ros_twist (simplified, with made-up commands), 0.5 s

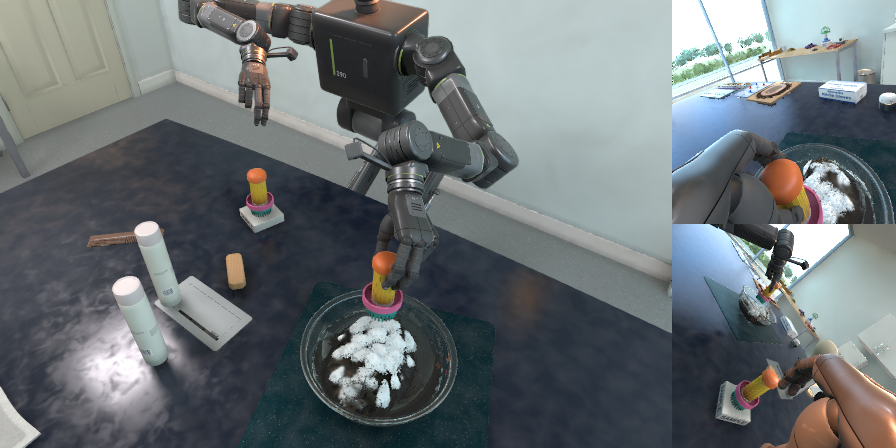R 405 -67 203, 38 17 -91, 53 76 37, 62, tips 15 8 124, 24 85 125, 6 86 125, -10 40 66, -21 39 60. L 653 497 214, 46 -3 -89, -46 -86 -21, 31, tips 15 -22 124, 24 -67 125, 6 -68 125, -10 -43 56, -22 -41 51. Base. Camera 1103 758 765, -59 -48 -65, -64 77 1

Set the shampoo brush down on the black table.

right_twist: {linear: {x: 0.000, y: 0.000, z: 0.000}, angular: {x: 0.00, y: 0.00, z: 0.00}}
right_gripper: {position: 0.063}
right_thumb: {thumb_x: 0.000, thumb_y: 0.000, thumb_z: 0.000}
right_index: {index_x: 0.000, index_y: 0.000, index_z: 0.000}
right_middle: {middle_x: 0.000, middle_y: 0.000, middle_z: 0.000}
right_ring: {ring_x: 0.000, ring_y: 0.000, ring_z: 0.000}
right_little: {little_x: 0.000, little_y: 0.000, little_z: 0.000}
left_twist: {linear: {x: -0.064, y: -0.020, z: 0.007}, angular: {x: 0.00, y: 0.00, z: 0.00}}
left_gripper: {position: 0.016}
left_thumb: {thumb_x: 0.000, thumb_y: 0.000, thumb_z: 0.000}
left_index: {index_x: 0.000, index_y: 0.000, index_z: 0.000}
left_middle: {middle_x: 0.000, middle_y: 0.000, middle_z: 0.000}
left_ring: {ring_x: 0.000, ring_y: 0.000, ring_z: 0.000}
left_little: {little_x: 0.000, little_y: 0.000, little_z: 0.000}
cmd_vel: {linear: {x: 0.000, y: 0.000}, angular: {z: 0.000}}
